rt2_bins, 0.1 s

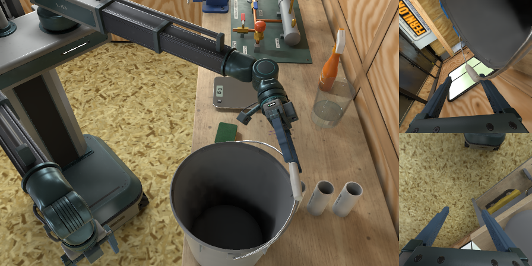R 793 -170 991, 0 0 -100, 0 100 0, 80. L 980 242 1193, 83 -54 -15, 15 47 -87, 68. Camera 1164 -182 1800, -48 42 -77, 67 74 -1

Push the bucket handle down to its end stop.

0 128 128 128 128 128 128 0 131 131 121 121 143 127 40
